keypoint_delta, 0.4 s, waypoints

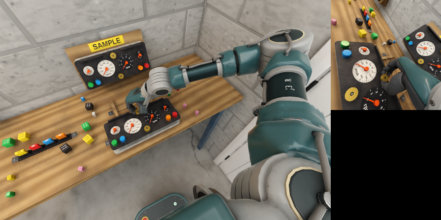R -117 522 354, 0 100 0, -94 1 34, 16, tips 13 33 123, 24 62 125, 6 64 125, -10 43 56, -22 42 51. Base. Camera 585, 0 82 57, 100 0 0

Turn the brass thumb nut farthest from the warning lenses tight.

R497500498478500493526500507t507523492i498487495m500487494r500501500l501500501 B500500500
